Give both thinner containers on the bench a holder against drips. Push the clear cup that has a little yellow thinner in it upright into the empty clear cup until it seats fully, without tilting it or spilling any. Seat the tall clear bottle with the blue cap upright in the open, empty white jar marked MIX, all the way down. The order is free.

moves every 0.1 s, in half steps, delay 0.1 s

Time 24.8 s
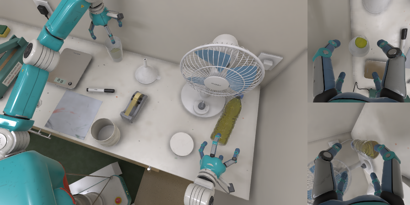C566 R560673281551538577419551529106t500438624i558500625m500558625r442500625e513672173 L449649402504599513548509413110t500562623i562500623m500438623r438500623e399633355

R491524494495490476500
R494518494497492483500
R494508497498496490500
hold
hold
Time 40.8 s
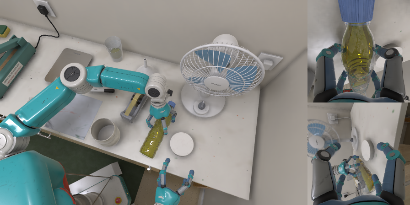C566 R520676260541531586427567511108t500439623i561500623m500561623r439500623e505697153 L509690311513593466596497527082t500548623i547500623m500453623r450500623e431644338

hold
L499480499504500499500
L499456499507502496500
L497432497508504494500
L494418497511504494500
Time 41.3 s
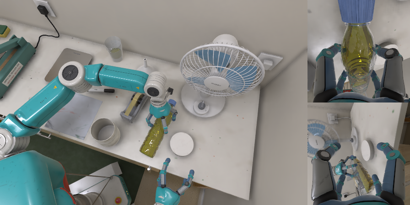C566 R520676260541531586427567511108t500439623i561500623m500561623r439500623e505697153 L509684311514594469596494526082t500548623i547500623m500453623r450500623e430641337

L491418497511508491500
L487424496513512487500
L482436496512516484500
L477446495512520481500
L474454495512522479500
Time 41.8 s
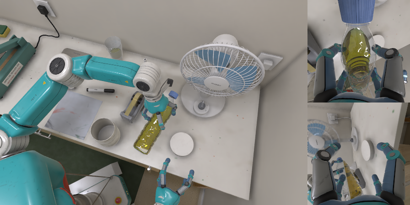C566 R520676260541531586427567511108t500439623i561500623m500561623r439500623e505697153 L507664310523595479597480514082t500548623i547500623m500453623r450500623e427630337

L473456493512524479500
L473458493511524480500
L473458493511524480500
L472456495511522480500
L472456495511522480500
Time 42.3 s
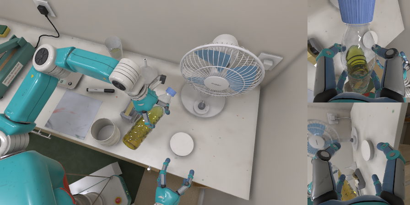C566 R520676260541531586427567511108t500439623i561500623m500561623r439500623e505697153 L501652309538591485591460488082t500548623i547500623m500453623r450500623e417625343

L473458493511524480500
L473458493512524479500
L473458493512522479500
L472458495511522480500
L472458495511524480500i464499491m501537490r536499492
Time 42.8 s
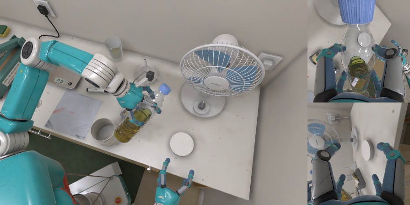C566 R520676260541531586427567511108t500439623i561500623m500561623r439500623e505697153 L494641308553583486576445464082t500548623i547500623m500453623r450500623e407622347

L474458495514524480500i464499491m501537490r536499492
L474458495514524480500i464499491m501537490r536499492
L473458493511524480500i464499491m502537490r536499492
L472462495511522480500i464499491m502537490r536499492
L472464495512522479500i464499491m502537490r536499492
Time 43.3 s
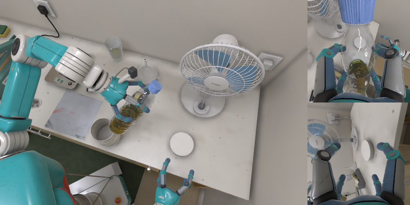C566 R520676260541531586427567511108t500439623i561500623m500561623r439500623e505697153 L488629307566573482553438442082t500548623i547500623m500453623r450500623e398621351

L472470495512524479500i464499491m502537490r536499492
L469478495510524481500i464499491m502537490r536499492e459502511
L469484495504524484500i464499491m502537490r536498492e459510513
L469488495497526486500i464498491m502537490r536498492e463520515
L470498496494528489500i465498491m502537490r536498492e465526516
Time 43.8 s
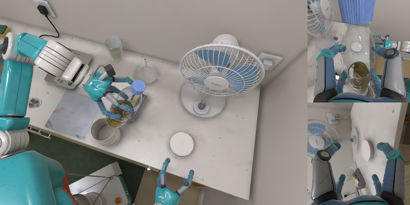C566 R520676260541531586427567511108t500439623i561500623m500561623r439500623e505697153 L480622305574561472526436428082t500548623i547500623m500453623r450500623e388623354

L470502496494530489500i465498491m502537490r536498492e465528516
L467504493494530489500i465498491m502537490r536498492e465526513
L466508495493528490500i465498491m502537490r536498492
L466508495493528490500i465498491m502537490r536498492
L467508493493530487500i465498491m502537490r536498492
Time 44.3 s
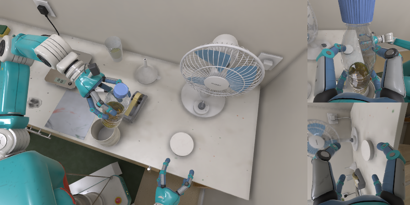C566 R520676260541531586427567511108t500439623i561500623m500561623r439500623e505697153 L472623304569551449499430429082t500548623i547500623m500453623r450500623e378630358

L467508493493530487500i465498491m502537490r536498492
L467508496494528489500i465498491m502537490r536498492
L467508496494528489500i465498491m502537490r536498492
L467510493494528489500i465498491m502537490r536498492
L469510495494528489500i465498491m502537490r536498492
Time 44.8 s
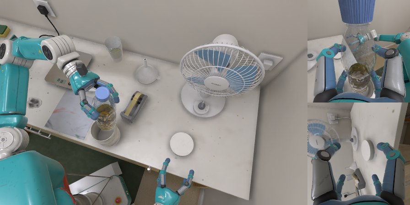C566 R520676260541531586427568511108t500439623i561500623m500561623r439500623e505697153 L463625302558539429472427437082t500548623i547500623m500453623r450500623e372637360

L469508495494530489500i465498491m502537490r536498492
L469506495493530487500i465498491m503537490r536498492
L467508493493528487500i465498491m503537490r536498492
L470508493494526489500i465498491m503537490r536498492
L472508495496526490500i465498491m503537490r536498492
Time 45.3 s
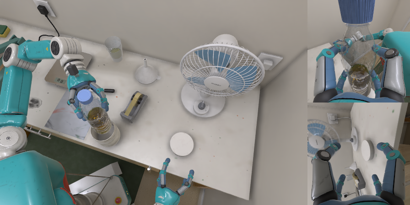C566 R520676260541531586427567511108t500439623i561500623m500561623r439500623e505697153 L455627300541528413449429452082t500548623i547500623m500453623r450500623e370645361

L479506496497520492500i465498491m503537490r536498492e500514503
L484504496497514494500i465498491m503537490r536498492
Li465498491m503537490r536497492
L496502499500502497500i465497491m503537490r536497492
Li465497491m503537490r536497492
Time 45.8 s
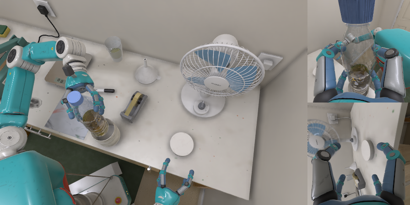C566 R520676260541531586427568511108t500439623i561500623m500561623r439500623e505697153 L451628299531524408439431462081t500548623i547500623m500453623r450500623e371648362

Li465497491m503537490r536497492
L499502499i465497491m503537490r536497492
L501518499501500501500i464497491m503537490r536497492
L501536499i464497491m503537490r536497492
L500550500i464497491m503537490r536497492
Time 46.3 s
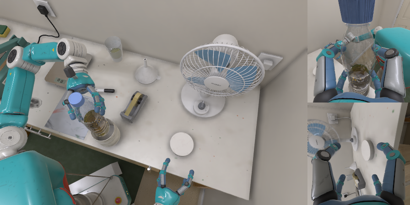C566 R520676260541531586427567511108t500439623i561500623m500561623r439500623e505697153 L451631299531525408438431461081t500548623i547500623m500453623r450500623e371649362

L499560499i464497491m503537490r536497492
L499570499i464497491m503537490r536497492
L497578500i464497491m503537490r536497492
L497572500i464497491m503537490r536497492e480522500
L497560497i464497491m503537490r536497492e490514499
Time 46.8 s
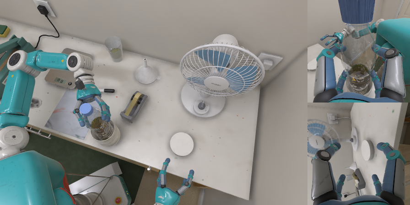C566 R520676260541531586427568511108t500439623i561500623m500561623r439500623e505697153 L451651300531524408438431461081t500548623i547500623m500453623r450500623e366657362

L499540499i464497491m503537490r536497492
L497526500i464497491m503537490r536497492
L497522500i464497491m503537490r536497492
L499518499i464497491m503537490r536497492
L497510497i464497491m503537490r536497492
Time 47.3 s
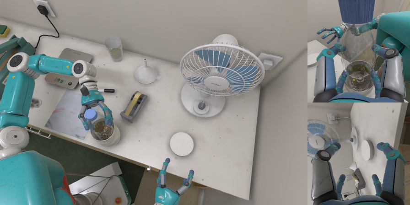C566 R520676260541531586427567511108t500439623i561500623m500561623r439500623e504697153 L451658300531525408438431461081t500548623i547500623m500453623r450500623e365659362

L499508499i464497490m503537490r536497492
Li464497490m503537490r536497492
Li464497490m503537490r536497492
Li464497490m503536490r536497492
L500504500i464497490m503536490r536497492
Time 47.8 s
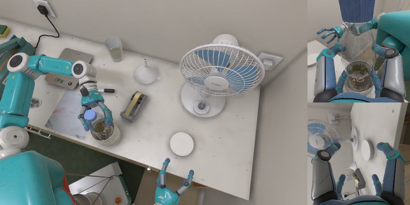C566 R520676260541531586427568511108t500439623i561500623m500561623r439500623e504697153 L451659299531525408438432461081t500548623i547500623m500453623r450500623e365659362

L500502500t500487499i472498494m503528494r527498496
Lt500495500i490499499m501510499r510499500
Lt500501500i501500500m500499500r499500500
Lt500502500i502500500m500498500r498500500
Lt500503500i502500500m500498500r498500500
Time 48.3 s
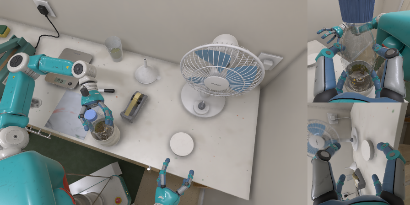C566 R520676260541531586427568511108t500439623i561500623m500561623r439500623e505697153 L451658299531525408438432461086t500550623i549500623m500450623r448500623e365659362

hold
Lt500504500i505500500m500496500r497500500
L499500501t500513500i515500500m500486500r487500500
L499496501t500517499i515500500m500481499r483500499
L499492499t500511499m500487499r485500499
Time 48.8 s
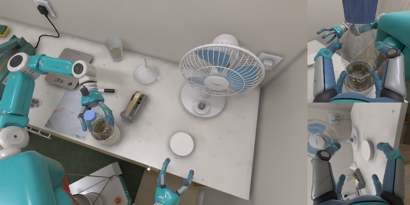C566 R520676260541531586427568511108t500439623i561500623m500561623r439500623e505697153 L451658300531525408439431461106t500560624i559500624m500441624r439500624e365659362

L497492497t500503500m500496500r492500499
L499492499t500498500m500501500
L499490501r503500500
L495488511r505500500
L489484526m500501500
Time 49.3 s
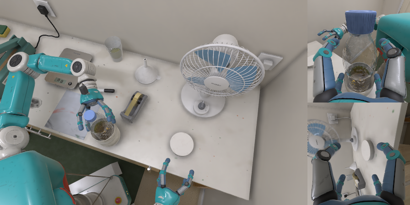C566 R520676260541531586427568511108t500439623i561500623m500561623r439500623e505697153 L451655300531525408439431461119t500566623i566500623m500434623r431500623e365658362

L484482540
L482478553
L477474567e474478495
L473472574e473472493
L476476563
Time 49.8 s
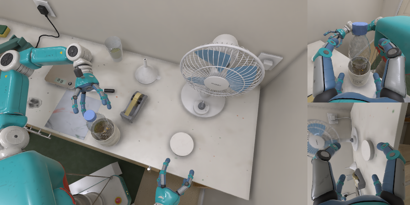C566 R520676260541531586427568511108t500439623i561500623m500561623r439500623e504697153 L446649314531525408439432461118t500566623i566500623m500434623r434500623e360654361

L484484546
L492492523
hold
hold
hold
hold
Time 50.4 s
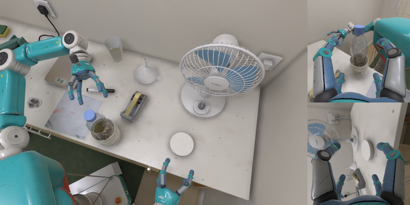C566 R520676260541531586427568511108t500439623i561500623m500561623r439500623e505697153 L443645322531525408438432461118t500566623i566500623m500434623r434500623e358651361

hold
L499504516506494506500t500496500i495500500m500505500r506500500
L501506531511488511500
L501508545517486514500t500496500m500505500r505500500
L502510555520482517500t500497500i496500500m500505500r505500500
L502512561523480519500i496500500
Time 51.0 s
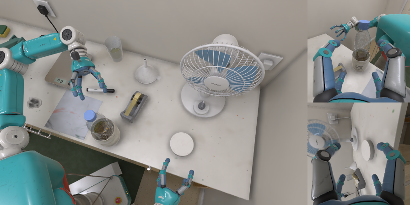C566 R520676260541531586427568511108t500439623i561500623m500561623r439500623e505697153 L444647329535534413446431452109t500562623i561500623m500439623r440500623e357649360

L502510561523480519500t500498500i496500500
L504510559523480519500t500497500
L504512559523480519500t500495501i491500501m500511501r510500501
L504510559523480519500t500498500i499500500m500501500r501500500
L504510559523480519500t500494500i489500500m500511500r510500500
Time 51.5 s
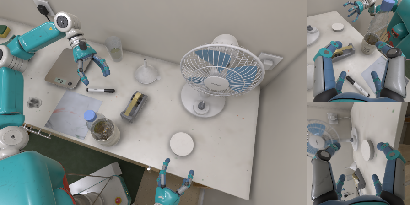C566 R520676260541531586427568511108t500439623i561500623m500561623r439500623e505697153 L445650346542558430470436430099t500557623i556500624m500444623r445500623e359645360

L504510559523480519500t500501500i503500500m500496500r496500500
L504512559523480519500t500502500
L504512559523480519500
L505510558524480518500i503500499
L505510558524480518500
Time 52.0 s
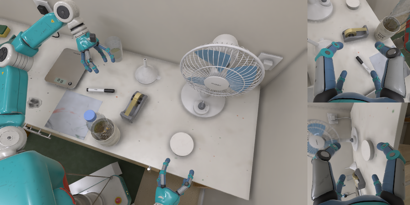C566 R520676260541531586427568511108t500439623i561500623m500561623r439500623e505697153 L447653365540580454498451413099t500557623i556500624m500444624r444500624e368644361

L504510557523480519500
L504510559523480519500
L504510559523480519500
L505512558523480519500
L505512558524480518500
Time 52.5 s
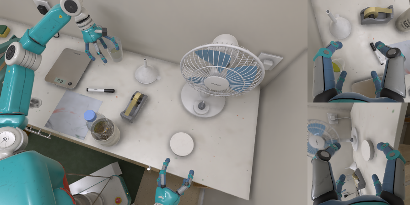C566 R520676260541531586427568511108t500439623i561500623m500561623r439500623e505697153 L448656380531592477520470407099t500557623i556500623m500444624r444500624e376642361

L504510559524482518500
L504510559523482519500
L505512558523480519500
L505512555522480518500
L504508545519484515500
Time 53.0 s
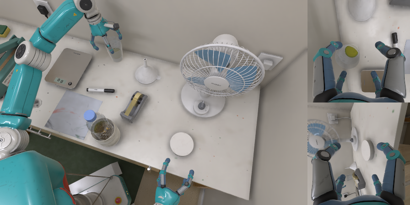C566 R520676260541531586427568511108t500439623i561500623m500561623r439500623e505697153 L449659397515599501541495409099t500557623i556500623m500444624r444500624e387639360

L503506531514490511500
L502504516
L499502504503498500500
hold
hold
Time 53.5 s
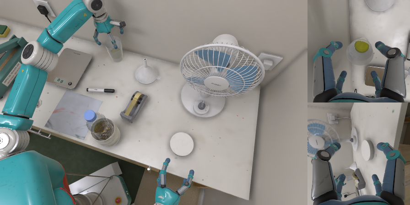C566 R520676260541531586427568511108t500439623i561500623m500561623r439500623e505697153 L450661405506599512549508413099t500557623i556500623m500444624r444500624e394638358

L500520500t500497500i497500500m500502500r502500500
L499538501t500493500i493500501m500505500r505500500
L499544504500502500500t500497500i498500500m500502500r502500500
L500540503t500495500i493500500m500506500r506500500
L499532501t500490499i484500499m500515499r515500499
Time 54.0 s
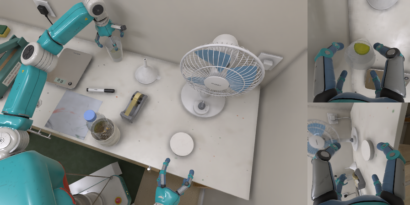C566 R520676260541531586427568511108t500439623i561500623m500561623r439500623e505697153 L450667405507599512548508413092t500552623i552500624m500447624r447500624e392641359

L499522501t500502500i502500500m500499500r499500500
hold
L499504499t500507500i510500500r491500500
Lt500497500i495500500m500505500r505500500
Lt500487500i489500500m500511500r511500500
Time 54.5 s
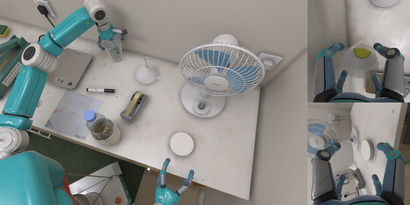C566 R520676260541531586427567511108t500439623i561500623m500561623r439500623e505697153 L450672406507599512548508413092t500553623i552500624m500448624r448500624e391643360

Lt500487500
Lt500490500i489500500m500511500r511500500
Lt500501499i498500499m500501499r502500499
Lt500495499i490500498m500510498r511500498
Lt500487497i481500495m500519495r520500495
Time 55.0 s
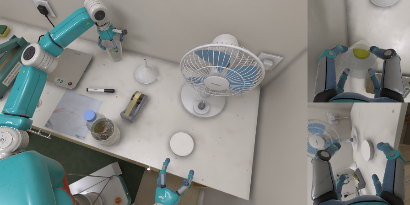C566 R520676260541531586427568511108t500439623i561500623m500561623r439500623e505697153 L450672406507599512548508413072t500543624i543500624m500457624r456500624e390643360

Lt500483497i475500494m500524494r525500494
hold
hold
hold
L499508499
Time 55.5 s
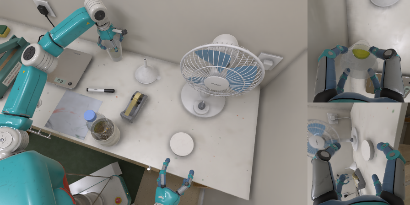C566 R520676260541531586427568511108t500439623i561500623m500561623r439500623e505697153 L450672406507599512548508413069t500541623i541500623m500459623r458500623e390643360

L499514499
L499520499
L500524500
L500524500
L500522503
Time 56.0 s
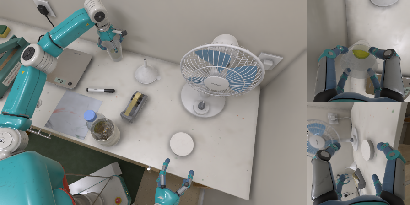C566 R520676260541531586427568511108t500439623i561500623m500561623r439500623e504697153 L450673405507599513548508413067t500541623i541500623m500460623r459500622e390644360

hold
hold
L499524501
L499530501
L500534503
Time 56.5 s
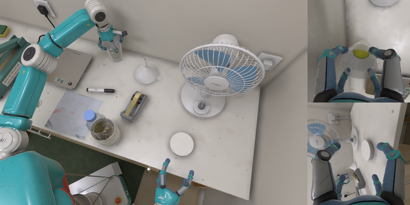C566 R520676260541531586427568511108t500439623i561500623m500561623r439500623e504697153 L450673405507599512548507412067t500540623i541500623m500460623r459500622e390644360

L500536506
L500538506
hold
hold
L500522506
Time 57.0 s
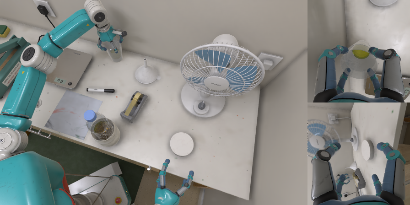C566 R520676260541530586427568511108t500439623i561500623m500561623r439500623e504697153 L450673405507599512548507413067t500540623i541500623m500460623r460500621e390644360

L500510506t500489498i483500497m500517497r516500498
L501508504t500496499i494500499m500506499r506500499
L500508503t500501500i501500500m500499500r500500499
Lt500502500i502500500m500498500r498500500
Lt500503500i503500500m500497500r497500500
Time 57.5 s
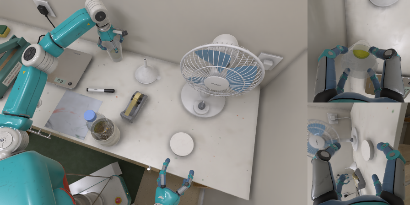C566 R520676260541531586427567511108t500439623i561500623m500561623r439500623e505697153 L450673405506599512548507412069t500542623i542500623m500459623r459500621e390644360

Lt500504500i504500500m500497500r496500500
Lt500509500i508500500m500491500r490500501
Lt500509500m500493500r488500502
Lr489500502
Lt500501500r497500501
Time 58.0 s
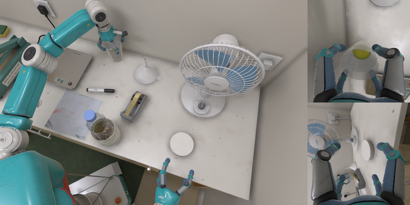C566 R520676260541531586427568511108t500439623i561500623m500561623r439500623e505697153 L450674405507599512548508413086t500550623i549500623m500451623r451500622e390644360

L497496500t500502500i504500500m500496500r499500500
L496474496t500509500i511500500m500488500r492500500
L494446489m500489500
L491420486t500507500
L491408486i503500500
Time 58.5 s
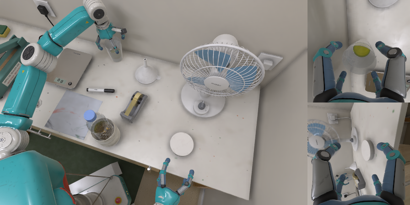C566 R520676260541531586427568511108t500439623i561500623m500561623r439500623e505697153 L450668405507599512548508413105t500559623i559500623m500441623r441500623e391642359

L493420487
L494444489
L496472493
L497492497
hold
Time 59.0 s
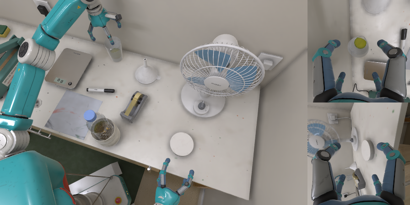C566 R520676260541531586427568511108t500439623i561500623m500561623r439500623e505697153 L448650402507599512548507413110t500562623i562500623m500439623r438500623e395633356

hold
hold
hold
hold
hold
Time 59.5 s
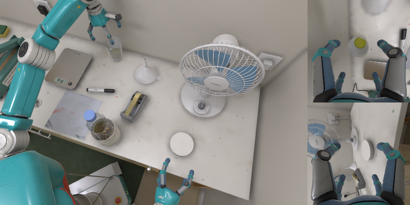C566 R520676260541531586427567511108t500439623i561500623m500561623r439500623e505697153 L448650402507599512548508412110t500562623i562500623m500439623r438500623e395633356

hold
hold
hold
hold
hold
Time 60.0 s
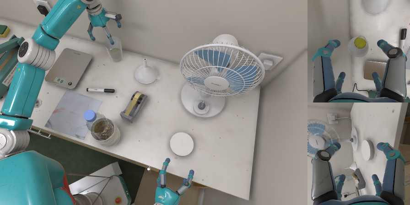C566 R520676260541531586427568511108t500439623i561500623m500561623r439500623e505697153 L448650402507599512548508412110t500562623i562500623m500439623r438500623e395633356

done
